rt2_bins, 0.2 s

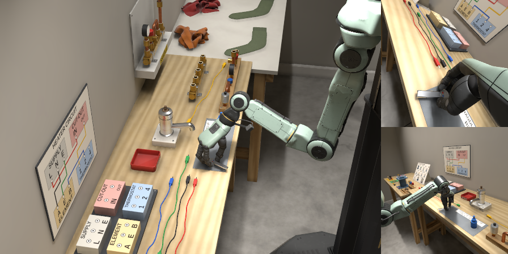R 501 -161 27, 0 1 -100, 96 27 0, 18, tips 19 37 148, 31 72 150, 7 77 150, -14 52 67. Base. Camera 866 1448 1471, -14 -78 -61, -98 18 -1

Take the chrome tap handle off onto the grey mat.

0 128 128 128 128 128 126 247 126 111 137 130 137 132 128 136 132 128 128 128 128 128 128
